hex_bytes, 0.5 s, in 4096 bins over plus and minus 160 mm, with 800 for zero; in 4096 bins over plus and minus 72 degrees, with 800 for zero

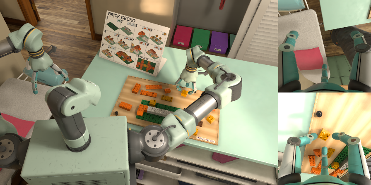R 274 911 811, 0 100 -1, -42 -1 -91, 47, tips 0 -31 146, 28 16 146, -27 16 147. L -409 735 702, 0 100 0, 100 0 7, 142, tips 0 82 147, 71 -41 147, -71 -41 147. Base. Camera 970, 1 76 65, 100 -2 0

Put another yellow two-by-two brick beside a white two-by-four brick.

7EC81085F8067FA824ABA800800800800800800800800800800800800800800800000800800800800800800800800800800800800
